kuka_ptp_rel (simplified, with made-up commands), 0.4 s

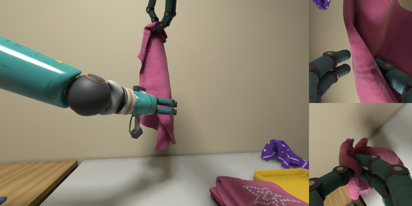R joints 114 14 -1 49 13 -113 154, 625 -72 567, 63 0 -77, -52 -74 -43, 0, tips 0 -12 143, 12 -1 145, -12 0 146. L joints 99 45 -95 100 -18 -31 30, 601 -84 294, 69 -71 -13, 71 70 0, 28, tips 0 23 145, 12 -22 147, -12 -22 147. Torso joints 482. Base. Head -6 0. Camera 198 -9 311, 99 -10 0, -10 -99 0

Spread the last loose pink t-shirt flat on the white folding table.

L: PTP_REL {A1 0.13, A2 0.77, A3 -0.13, A4 1.58, A5 0.29, A6 -0.80, A7 -0.32}
L: GRIP(28.4)
